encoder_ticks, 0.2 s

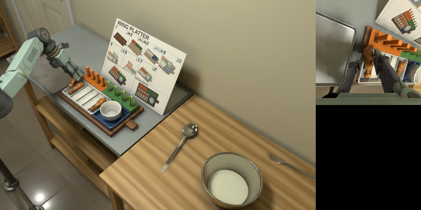R joints 102 103 -73 135 -94 87 18, 575 -235 77, 31 -29 -90, 25 -89 38, 30. Torso joints 603. Base. Camera 28 -1244 1035, 51 45 -74, 66 -75 0
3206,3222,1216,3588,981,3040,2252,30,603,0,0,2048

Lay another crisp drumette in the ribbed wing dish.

3208,3226,1224,3514,1045,3065,2213,28,603,0,0,2048
